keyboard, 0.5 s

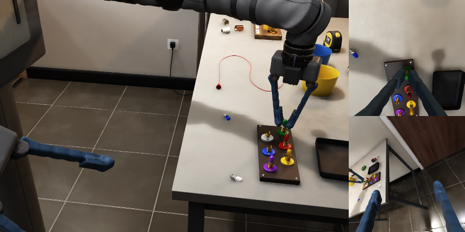R -108 376 370, 79 60 11, -19 42 -89, 124. L 264 499 788, 0 100 0, 91 0 -42, 8. Camera 547, 1 53 85, 100 -1 0

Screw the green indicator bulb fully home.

L> e59 x8
